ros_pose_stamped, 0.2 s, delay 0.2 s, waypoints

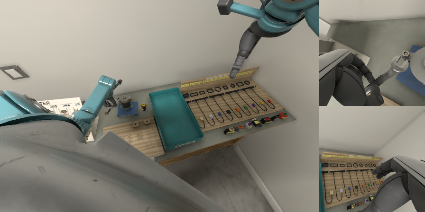R 459 22 577, 0 0 -100, 100 0 0, 96, tips 15 -12 123, 21 106 124, 4 106 125. L 308 554 142, 2 -30 -95, 31 -90 29, 2, tips 19 -34 107, 19 -55 108, 6 -45 63. Base. Camera 76 41 781, 51 33 -79, 55 -84 0
right_pose: {position: {x: 0.4587, y: 0.0218, z: 0.5768}, orientation: {x: -0.707, y: -0.707, z: 0.000, w: 0.000}}
right_gripper: {position: 0.0960}
right_thumb: {thumb_x: 0.0150, thumb_y: -0.0120, thumb_z: 0.1231}
right_index: {index_x: 0.0212, index_y: 0.1056, index_z: 0.1243}
right_middle: {middle_x: 0.0040, middle_y: 0.1063, middle_z: 0.1253}
left_pose: {position: {x: 0.3082, y: 0.5541, z: 0.1422}, orientation: {x: 0.976, y: 0.156, z: -0.013, w: 0.153}}
left_gripper: {position: 0.0016}
left_thumb: {thumb_x: 0.0190, thumb_y: -0.0336, thumb_z: 0.1074}
left_index: {index_x: 0.0194, index_y: -0.0549, index_z: 0.1080}
left_middle: {middle_x: 0.0062, middle_y: -0.0454, middle_z: 0.0632}
base: {forward: 0.0000, left: 0.0000, turn_left: 0.000}

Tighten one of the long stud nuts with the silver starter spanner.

right_pose: {position: {x: 0.4581, y: 0.0215, z: 0.5770}, orientation: {x: -0.707, y: -0.707, z: 0.000, w: 0.000}}
left_pose: {position: {x: 0.3092, y: 0.5518, z: 0.1427}, orientation: {x: 0.969, y: 0.161, z: 0.005, w: 0.185}}
left_gripper: {position: 0.0000}
left_thumb: {thumb_x: 0.0199, thumb_y: -0.0436, thumb_z: 0.1018}
left_index: {index_x: 0.0202, index_y: -0.0481, index_z: 0.1053}
left_middle: {middle_x: 0.0062, middle_y: -0.0455, middle_z: 0.0631}
base: {forward: -0.0001, left: 0.0003, turn_left: 0.001}
